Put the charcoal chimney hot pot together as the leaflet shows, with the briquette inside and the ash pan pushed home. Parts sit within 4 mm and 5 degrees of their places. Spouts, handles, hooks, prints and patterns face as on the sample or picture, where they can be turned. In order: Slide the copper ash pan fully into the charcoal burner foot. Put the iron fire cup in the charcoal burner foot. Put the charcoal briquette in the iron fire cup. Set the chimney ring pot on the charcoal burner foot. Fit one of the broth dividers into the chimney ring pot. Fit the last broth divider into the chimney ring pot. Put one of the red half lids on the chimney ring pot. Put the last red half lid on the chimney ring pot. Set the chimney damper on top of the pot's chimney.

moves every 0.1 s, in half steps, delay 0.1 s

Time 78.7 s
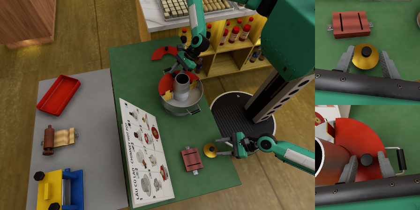C561 R512706408440574468453500588041e545641515 L565732315419559507508500600053e686673265

hold
R506488505501498498500
R513478513501496498500
R520470532502488494500e519474539
R521470553506480489500e533466561
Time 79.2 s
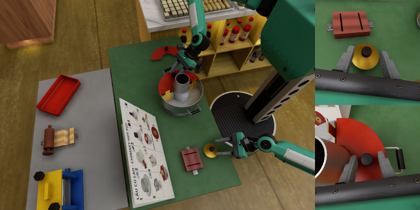C561 R513704409441574468452500588041e546639517 L565732315419559507508500600053e686673265

R512486573509474486500
R503508583510470485508
R494522589513468485500
R491528589514468486500
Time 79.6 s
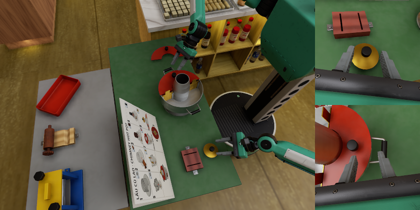C561 R515702425456582463435500576049e557635536 L565731315419559507508500600053e686673265

R492530587514468486500e539504553
R491530589516470487500e534506544
R491530592517468488500e532506540
R491532592517468488500
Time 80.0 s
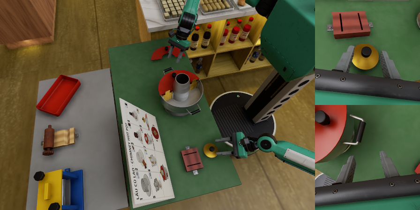C561 R514708441472589464422500562049e563636544 L565732315419559507508500600053e686673265

R491530592518468491500
R491530592519468493500
R491530592519468493500
R490530590519468493500
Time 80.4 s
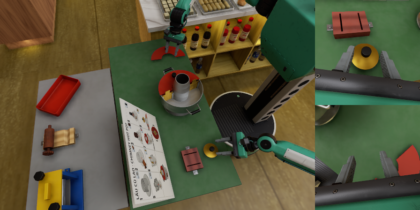C561 R512716462488595472408500540049e570640552 L565732315419559507508500600053e686673265

R489530592521468494500e511504512
R489530592521468497500e506498505
R489528592521468497500
R488530589520468498500
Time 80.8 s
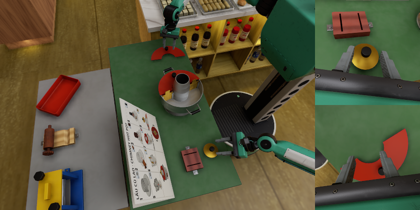C561 R509721479496598482402500521049e572640554 L565732315419559507508500600053e686673265

R490534578521468499500
R494540560518472500500
R498536534516478500500
R501528514510484500500
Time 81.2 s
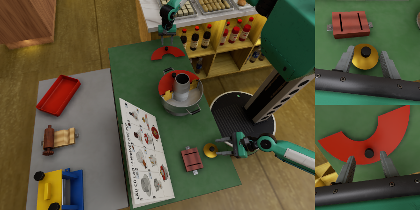C561 R507729495501600496400501499049e573642555 L565731315419559507508500600053e686673265

R502516501506490502500
R503506500
R503500500
hold
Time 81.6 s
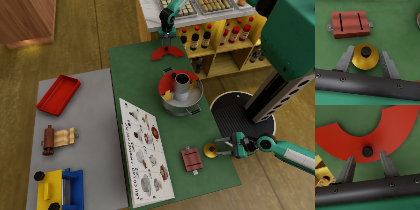C561 R507733497500600501400500491049e571643554 L565732315419559507508500600053e686673265

hold
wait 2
R503496497
hold
R501498498
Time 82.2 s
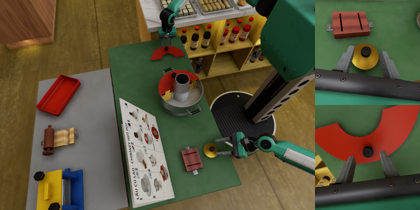C561 R507733496500600501400500491049e571643554 L565732315419559507508500600053e686673265

hold
hold
R501508498
R500520500
R500532500502502501500
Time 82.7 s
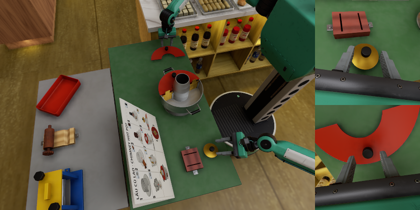C561 R507735496500600501400500491049e571643554 L565732315419559507508500600053e686673265

R500540500e486520489
R503532500e491520492
R502520501
R502506501
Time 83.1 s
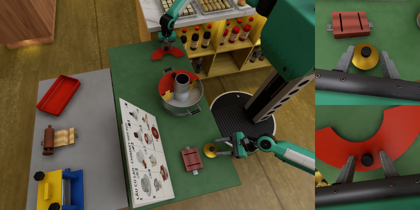C561 R507742496500600502400500492049e569647552 L565732315419559507508500600053e686673265

hold
hold
R503498500500500500460
R503498500500500500460
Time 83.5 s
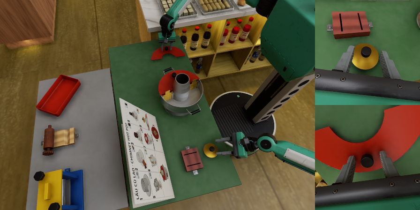C561 R507742496500600501400500492039e569647552 L565732315419559507508500600053e686673265

R503498500500500500461
hold
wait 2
R502484501
R500466500500504500500
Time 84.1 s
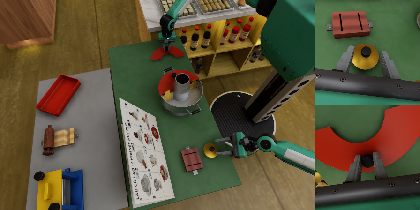C561 R507742496500600502400500492022e569647552 L565732315419559507508500600053e686673265

R501446498500506500500
R502434494500510500500
R503426490500512500500
R504424485500514500500
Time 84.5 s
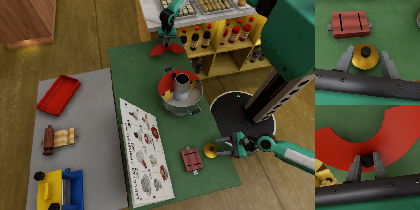C561 R507729495500600501400500498022e572644554 L565732315419559507508500600053e686673265

R507424480500518500500
R507422472500522500500
R510424466500526500500e492474491
R512426458500530500500e484470482
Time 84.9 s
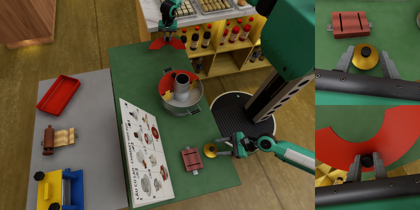C561 R508716491499600501401499511022e573641555 L565732315419559507508500600053e686673265

R512432451500532500500
R513436446500534500500
R513438441500536500500
R516446437498536499500
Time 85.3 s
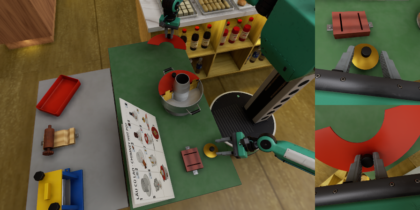C561 R510702480499600502406499534022e570636552 L565732315419559507508500600053e686673265

R517450436498538499500
R517454433500538500500e471470460
R517460433500538500500e470468457
R518464432500538500500e470470454
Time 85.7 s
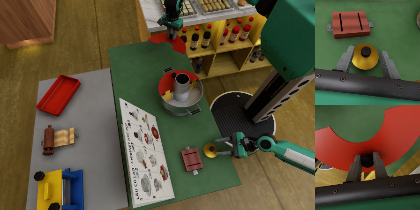C561 R513692467500600501419499559022e565631545 L565732315419559507508500600053e686673265

R518466432500540500500e470474452
R516468430500540500500e471474450
R515470429500540500500e471474447
R516472430500540500500e474470444
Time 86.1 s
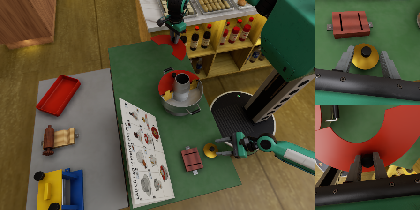C561 R516686452500600501439499579022e559625536 L565732315419559507508500600053e686673265

R518472429499540502500 L502498501
R518470429499538502500
R518470429498538499500
R516470430498540499500
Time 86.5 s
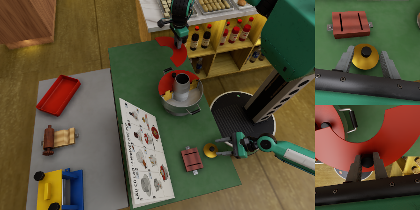C561 R520679435500600501466499594022e553617521 L565732315419559507508500600053e686673265

R516472430500540500500
R516470430500540500500
R518472432500540500500
R516472430499540502500e492468434
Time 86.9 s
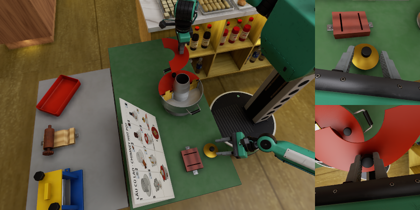C561 R523674420500600501495499600022e550612509 L565732315419559507508500600053e686673265

R518474432499540502500
R517474433500540500500
R517480433500540500500
R514484433500538500500
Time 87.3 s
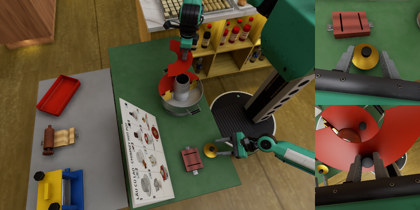C561 R526669405500600501524499597022e549606495 L565732315419559507508500600053e686673265

R515488435499538502500
R516490437499540502500
R516496440500540500500
R514502442500540500500
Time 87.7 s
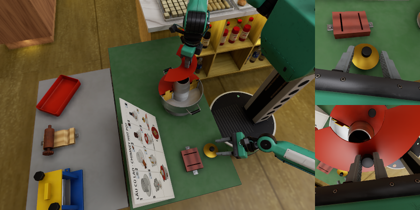C561 R529667391500600501550500586022e549603482 L565732315419559507508500600053e686673265

R513512443499540502500
R512518445499540502500
R512528448500540500500
R513540453500538500500
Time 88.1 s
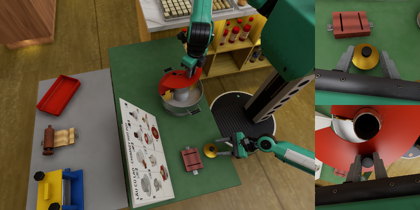C561 R531670381499600500571500571022e550603473 L565732315419559507508500600053e686673265

R511556462497536500500
R508564468497534500500
R505564481500528500500e497522463
R505554491500520500500
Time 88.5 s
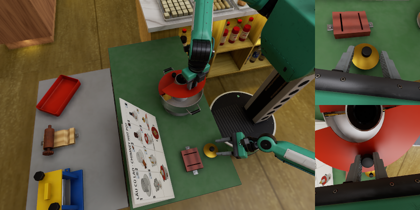C561 R532683372500600500586500551022e550606463 L565732315419559507508500600053e686673265

R503532497500512500500
R503514500
hold
R502500504
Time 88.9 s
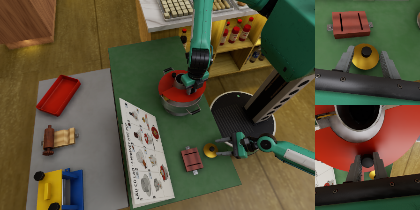C561 R533689371500600500590500544022e549609459 L565732315419559507508500600053e686673265

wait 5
R502498507
hold
hold
hold
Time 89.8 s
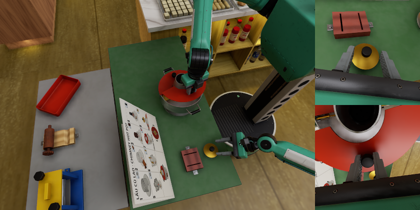C561 R533690372500600500590500544022e549609460 L565732315419559507508500600053e686673265

R502510501499504502500
R503524500499508502500
R502544501500510500500
R500554503500512500500
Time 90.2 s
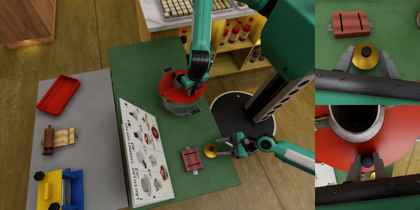C561 R533693371499600500591501541022e549609459 L565732315419559507508500600053e686673265

R499548507
R500532510500504500500
R498518509
R499516507
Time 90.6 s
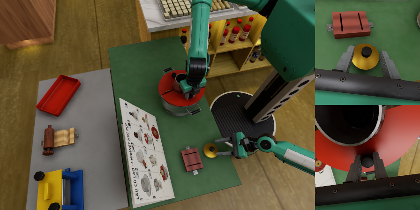C561 R532702372499600500593500536022e547614458 L565732315419559507508500600053e686673265

R501516506
R501516506
R500510503
R500504503
